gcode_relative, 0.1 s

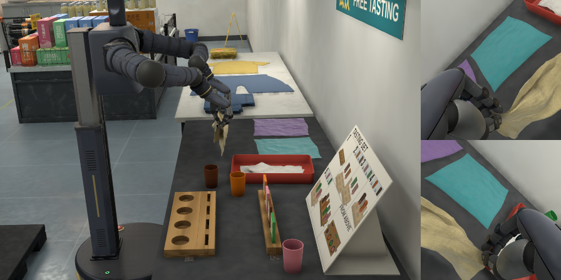R 452 -227 160, -1 0 -100, 100 7 -1, 0, tips 15 42 122, 21 54 126, 4 56 123, -13 51 122, -28 53 110. L 463 -35 159, 0 0 -100, -98 20 0, 0, tips 15 -37 123, 23 -49 125, 4 -49 124, -12 -47 122, -28 -49 109. Base. Camera 377 -2117 785, 1 94 -35, 100 -3 -4

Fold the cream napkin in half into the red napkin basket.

T1 G91 G1 X-0.3 Y0.1 Z0.7
T2 G91 G1 X-0.1 Y0.1 Z1.1
